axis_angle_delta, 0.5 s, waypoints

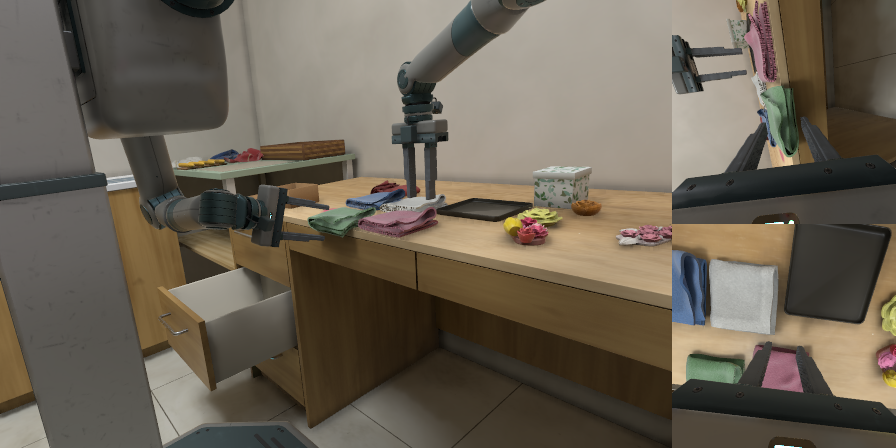R 595 -82 796, 0 0 -100, -4 -100 0, 45. L 409 76 747, 95 -4 -31, -31 1 -95, 63. Base. Camera -164 -670 962, 62 75 -23, 75 -65 -9

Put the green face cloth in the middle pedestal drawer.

right position: 0.0 0.0 0.0
left position: 2.0 -0.1 -0.7; rotation: 0.01 0.72 0.69 0.1; gripper: 6.0
base: 0.0 0.0 0.0
